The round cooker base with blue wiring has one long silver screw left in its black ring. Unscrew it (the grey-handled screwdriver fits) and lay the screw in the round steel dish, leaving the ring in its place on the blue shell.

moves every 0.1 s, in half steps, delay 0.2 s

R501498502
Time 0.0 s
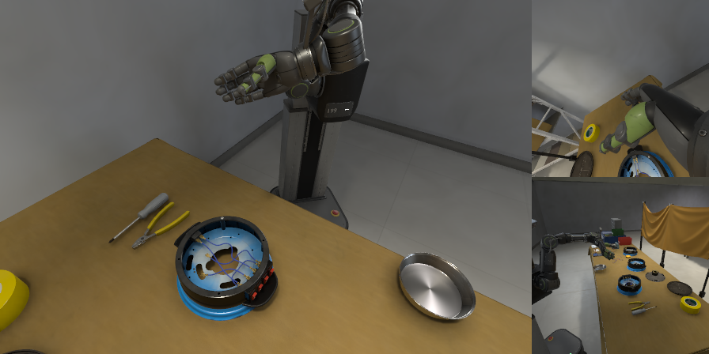C541 R483550369425528440447528580083t516498613i525600610m507602614r489602610l471598591e547529450

hold
Rr499492502l500498501
Rr498467499l501481506
Ri501500500r499447479l502457498
Rr500456457l503451476
Rr501480457l503468463
Rl501490472
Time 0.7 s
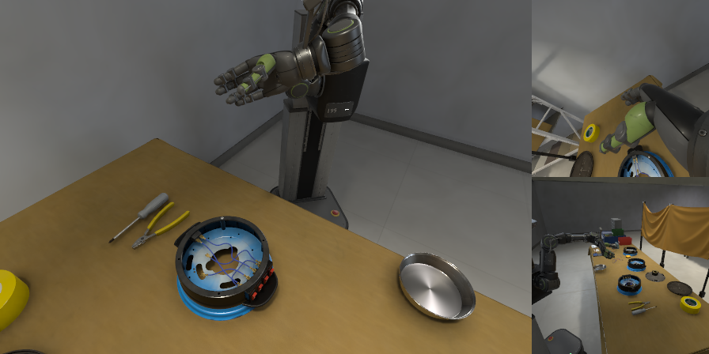C541 R483549369425528440447528580083t516498613i525600610m507602614r487567608l471576597e547529450

Rr500501491l500501488
Rr500500497l500500495
R493506497504502495500t500506500i500495502m500494500
R477518491513504487500t500512500i500490503m500488500e457494477
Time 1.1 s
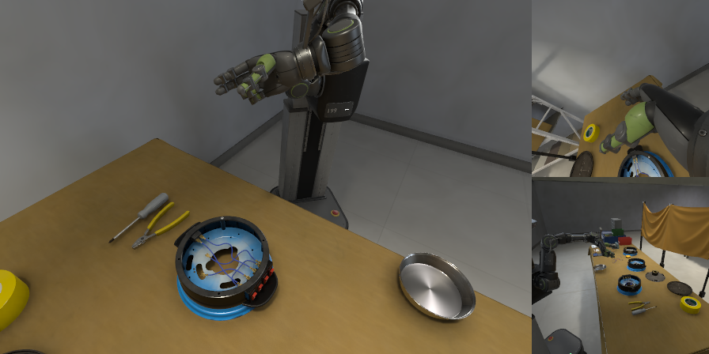C541 R483549369425528440447528580083t516498613i526600610m507602614r488546565l474544561e547529450

R458534482524506478500t500511500i500490503m500488500e430498457
R439548475533506470500t500511500i500490502m500488500e418510438
R426558469540508463500t500511500i500489502m500488500
R420564468544508460500t500510500i500490501m500489500
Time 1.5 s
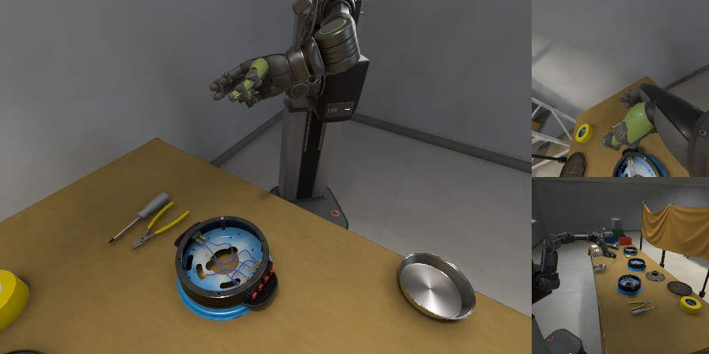C541 R479553367426539444451526583068t516508614i526592612m507592614r488546564l474544558e540529445

R415570474543504463500t500509500i500492501m500495500
R412574485537496469500t500502500i500498500m500497500
R412576499531488478500t500503500i500498500
R415578511525478487500t500504499i499500500m500496499r500500499
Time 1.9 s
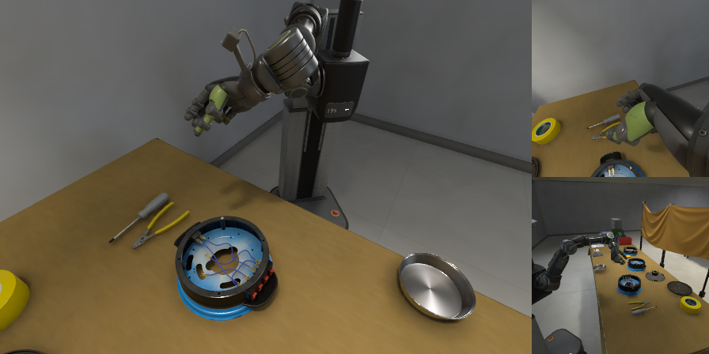C541 R464567362439570464460512591044t516519614i526580614m506579614r488546564l474544558e522537429

R418578524519470497500t501517496i499494500m500491498r500500498l500500498e467490519
R421580536512462504500t500501500i500499500m501500500r501500500l500501500e479470537
R425578543507458507500t501508499i500498500m500498500r500500499l500500499e489464542
R427580546505456508500t500493501i500502500m500504501r500500501l500500501e488468541
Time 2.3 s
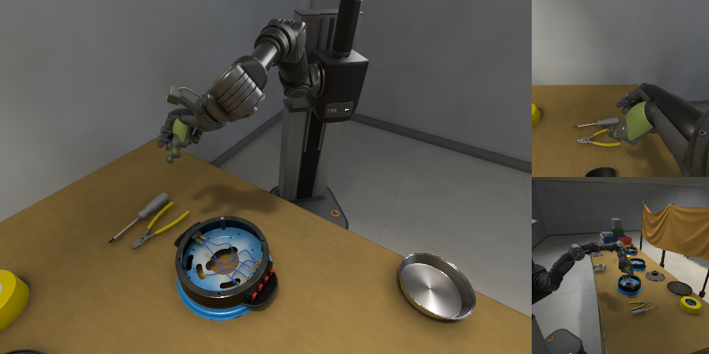C541 R447583363451583472450500587034t516526613i525578614m506575614r488546563l474544558e511542426

R431574544503458508500i500501500e484478531
R434572542503460508500
R445562537502466506500
R455550531503472505500m500501500
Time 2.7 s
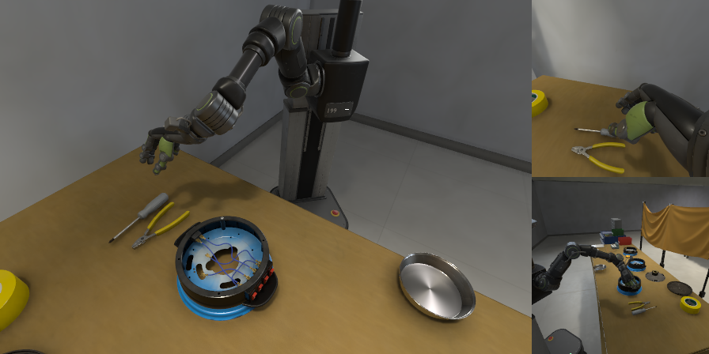C541 R432599371456582463428493569035t517526613i525577614m507576614r488546563l474544558e508537433

R466538524502476503500
R474530519502482503500
R484518512499490503500
R494506506499496503500
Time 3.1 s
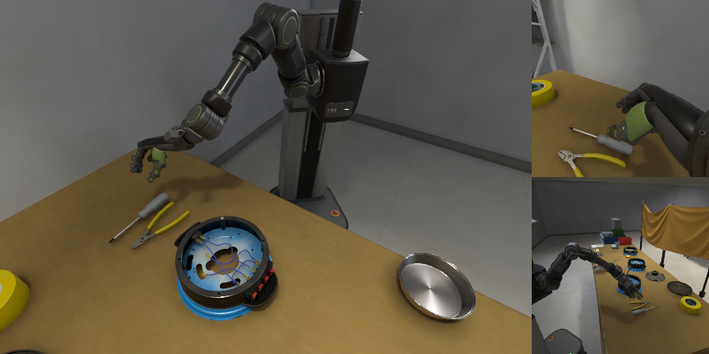C541 R422610377462582456416489553038t517523613i525577614m507578614r488546564l474544558e505537435

hold
hold
hold
hold
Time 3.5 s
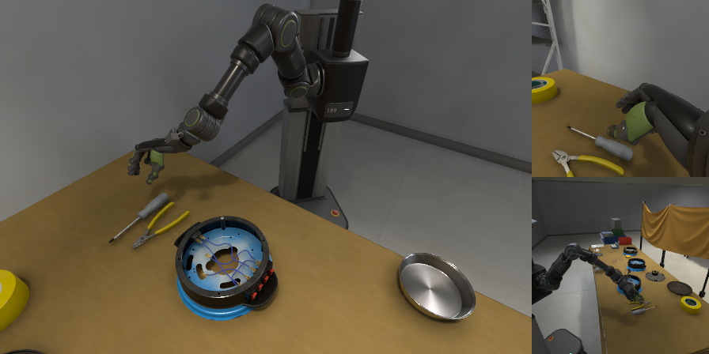C541 R420613378463581455413488548038t517523613i525577614m507578614r488546564l474544558e505538434

hold
hold
R503496501
hold
hold
R501496502
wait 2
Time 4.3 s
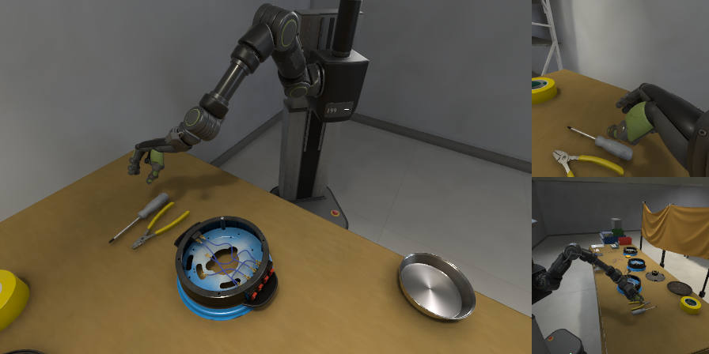C541 R420613378463581455413488549038t517523613i525577614m507578614r488546564l474544558e506537434

R503510505
R504526510
R505544516
R506558520500498500500e517526463
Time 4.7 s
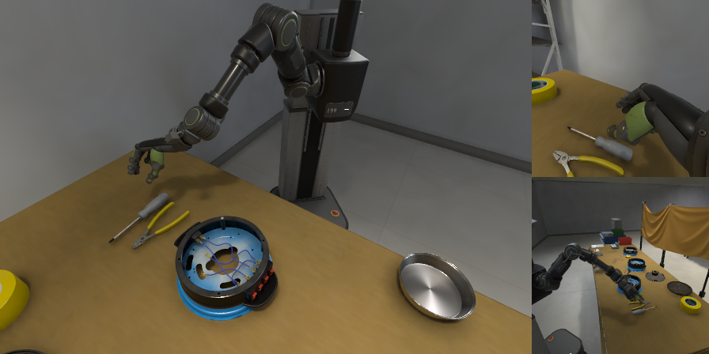C541 R420613379463581455413488549038t517523613i525577614m507578614r488546564l474544558e506538434

R508566523e522534456
R507564522e522538456
R505558518
R504552514
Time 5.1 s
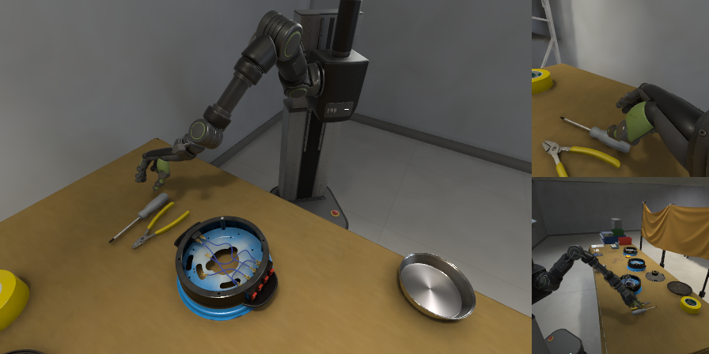C541 R421624382464581454413488548038t517523613i525577614m507578614r488546564l474544558e509542427

R505540508
R503530505
R502518503
R501508502
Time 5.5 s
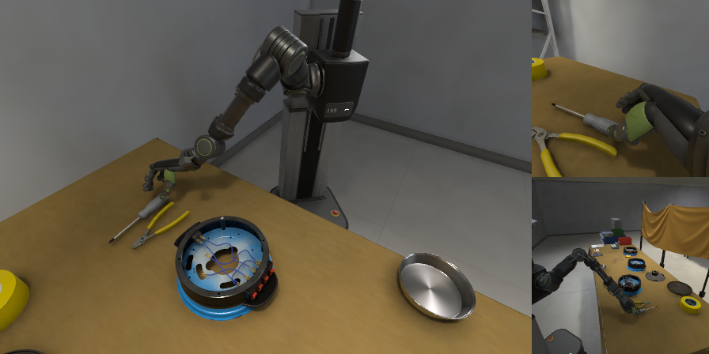C541 R421634385464581454413488548038t517523613i525577614m507578614r488546564l474544558e511549421

hold
hold
Rt500501500m500499500
R501504502t500503500i500501500m500498500
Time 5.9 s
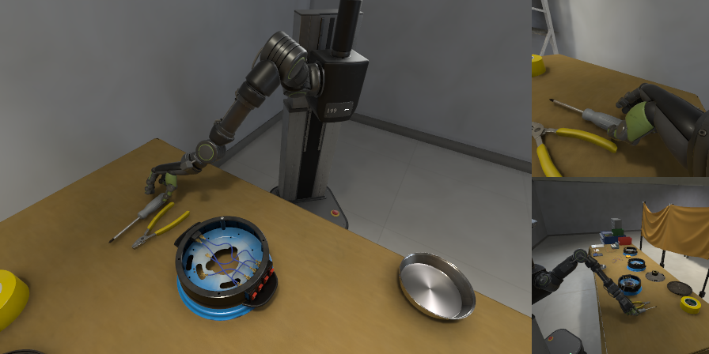C541 R421637385464581454413488548038t517523613i525577614m507578614r488546564l474544558e511551420

R498508501t501513498i500497500m500494499r500500498l500500499
R498510501t500499500i500501500m500499500r499500500l501500500
R498510501t500508498i500497500m500496499r500500499l500500499
R499510503t499494501i501500500m500502500r500500501l500500501
R501510502i500499500
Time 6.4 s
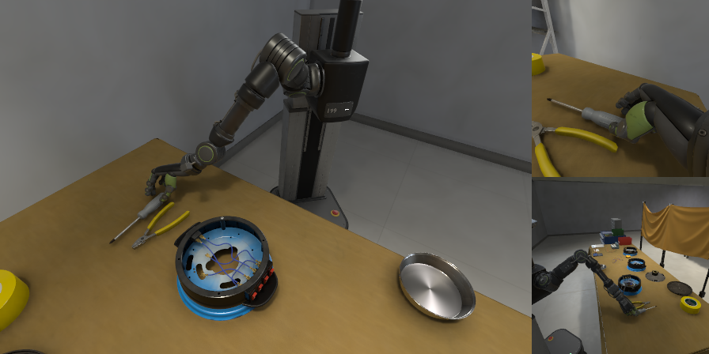C541 R421639385464581454413488548029t517530612i525576614m507574614r488546563l474544558e510552419

R501510502i500501500m500503501
R501508502
R501508502
R501506502
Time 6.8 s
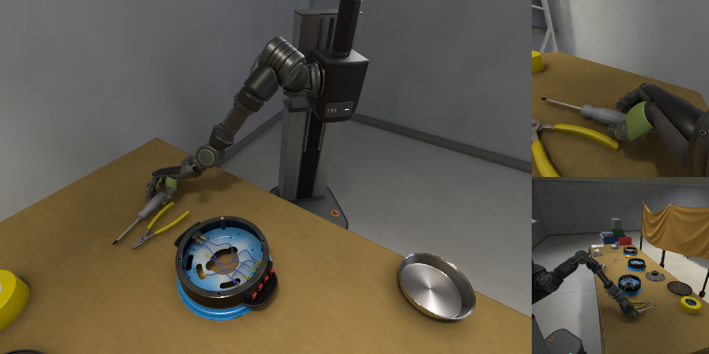C541 R421641385464581454413488548035t516525613i526576614m507576614r488546564l474544558e510554418

R501498502
hold
hold
hold
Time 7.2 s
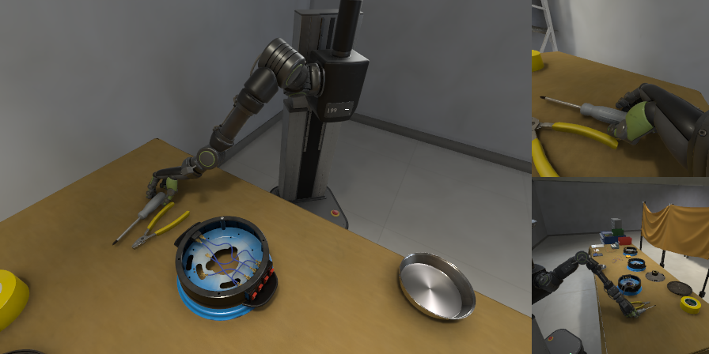C541 R421642385464581454413488548036t517524613i526576614m507576615r488546564l474544558e509554418

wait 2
R503496501t499502500m500497500
R504496500t500505500i500498500m500494500
hold
Rt500504500i500498500m500494500
R503500501t500503500i500498500m500494500
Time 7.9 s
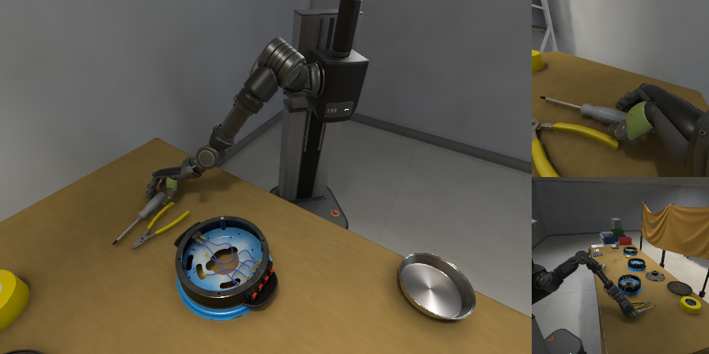C541 R421642385464581454413488548033t516526613i526576614m507574615r488546564l474544558e509554418

R501504502t500499500i500498500m500499500
R501506502i500497500
R501506502i500497500
R501506502i500496500
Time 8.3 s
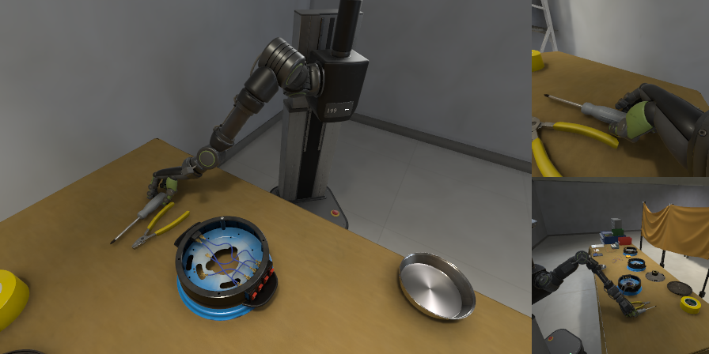C541 R421642385464581454413488548027t516528613i526574614m507569615r488546564l474544558e510554418

Ri500495500
Ri500495499
Ri500495499
Rt500503499i500501500m500498499l500500499
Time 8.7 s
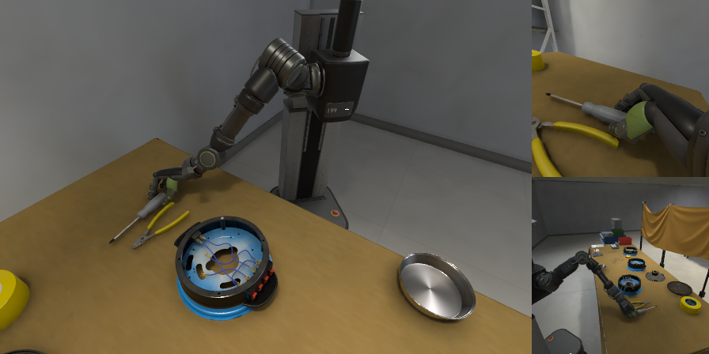C541 R421642385463581454413488548025t517528613i526569614m507569614r488546564l474544558e509554418

R502500499497500499500t500508498i499500500m500496499r500500498l500500498
R501486497493498500500
R498466497488498500500t500507499i500499500r500500498l501500498
R496444493482498502500t501504500m500499500r500500498l501500498
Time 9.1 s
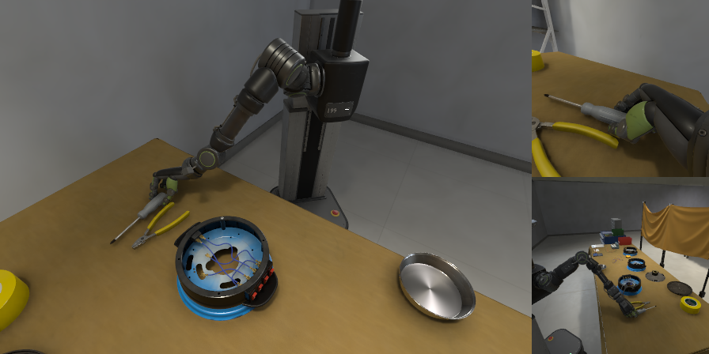C541 R421642385463581454413488548024t517527613i526566613m507569614r488546564l474544558e509554418

R495434489478498502500r500500498l500500498
R492432484476498503500i500499500r500500498
R488436481478500502500t501504499
R486442478478500502500t501506499i500497500m499497500r500501499l500501499
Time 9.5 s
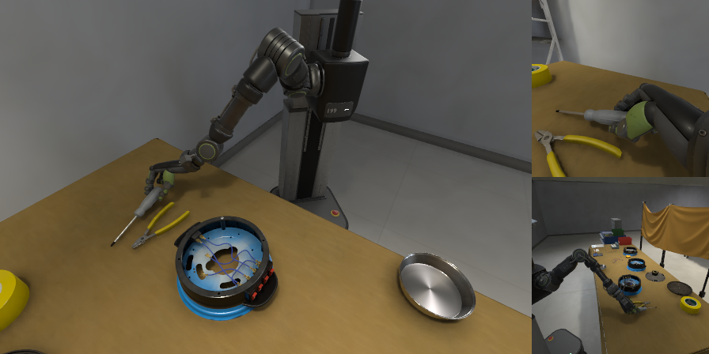C541 R420633383464575445412493547023t516528613i525567613m507568614r488546560l475544555e509548422

R489450479481500500500
R491462482484500501500
R494474487
hold
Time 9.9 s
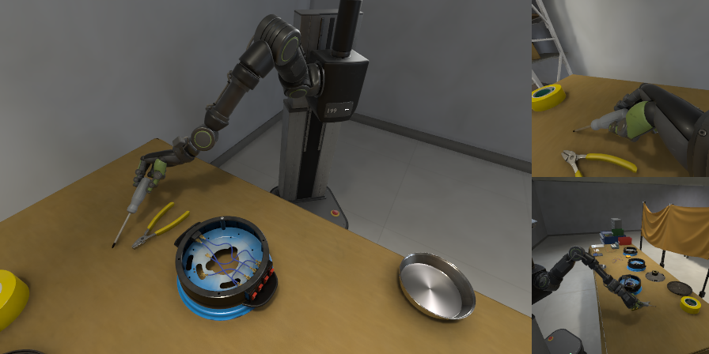C541 R417622379463566435412498548021t516530613i526566613m506567615r488547559l474545554e507543428

R502496499498500501500
hold
hold
R501496502t501508498i499497500m500496499l500500501
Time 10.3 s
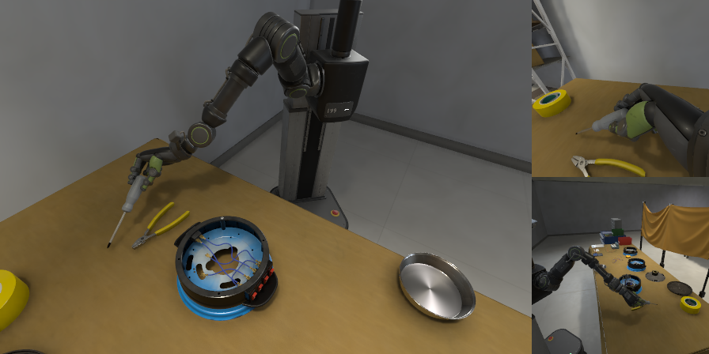C541 R416619377463563432412500548021t516530613i526566613m506567615r488547559l474545554e506542429

R501494502t502520493i499492498m500490496
R501488502t504532485i498485496m500484493r500500499l500500499
R503484501t506538480i498483495m499482492r500500498
Rt507540479i497483495m499481492l500500498
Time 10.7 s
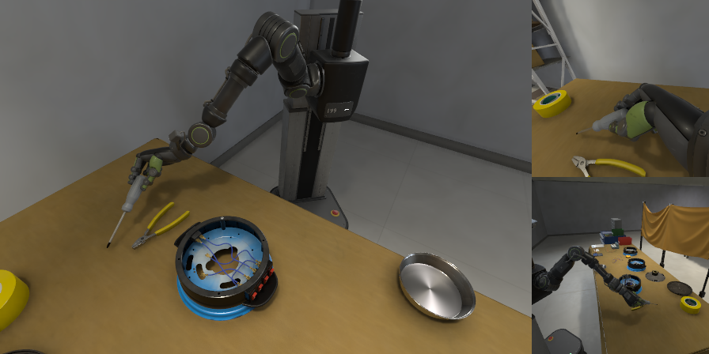C541 R416619377463563432412500548019t516530613i526565613m506566614r488547559l474545554e506542429

Rr500500498l500500498
hold
Rr500501498
hold
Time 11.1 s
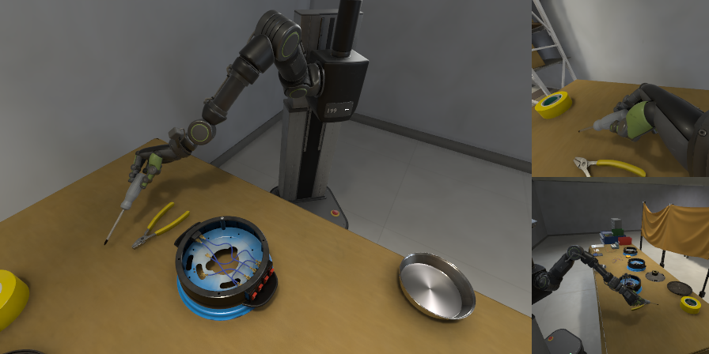C541 R417617377463563432412500548017t515530613i525562613m507565614r488547557l474545552e507541429

Rt510540478m498481491r500497502l500501499
Rr500497502
Rr500497502
Rt508539479r500497502
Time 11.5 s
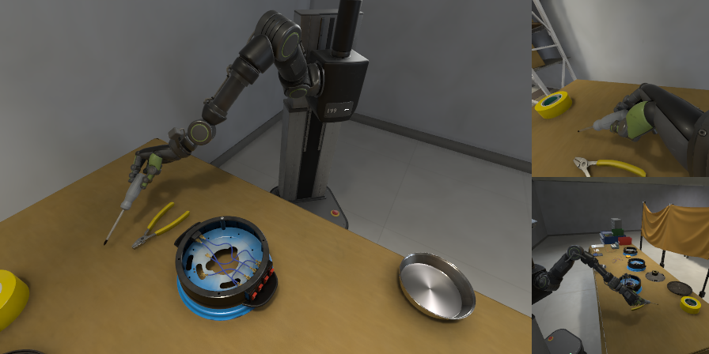C541 R417617377463563432412500548017t514530613i524562613m506565614r488547556l474545551e507541429

Rt506539479m503483492r500497503
Ri499482494m503484493r500497503
hold
hold
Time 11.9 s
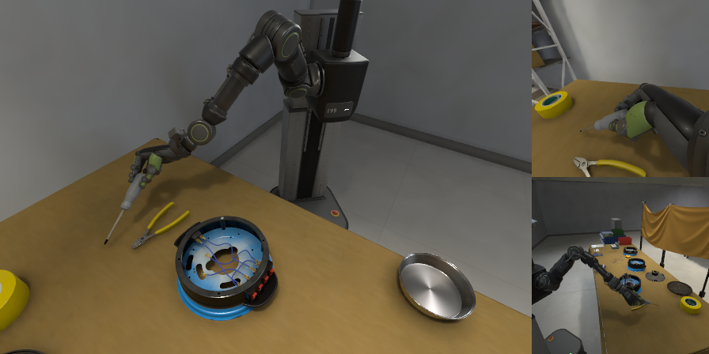C541 R417617377463563432412500548016t517531613i524564613m503564614r488543559l474546551e507541429

hold
Rt507539479m498481492
hold
hold
R501494502m498481491
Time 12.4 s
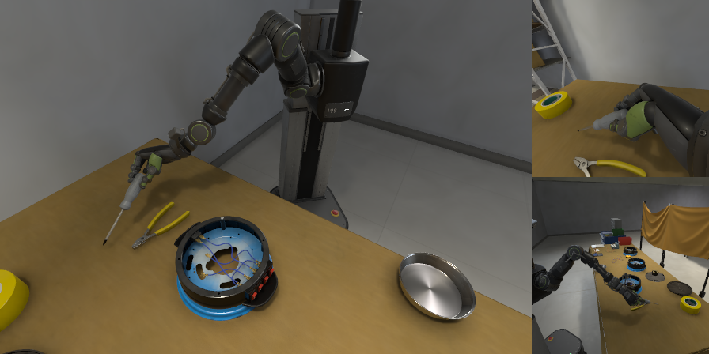C541 R417617377463563432412500548017t516531613i525563613m508566614r488541561l474546551e507541429

R501488502e498490501
R501476502e497478499
R503464501e497466499
R503454501e500458500
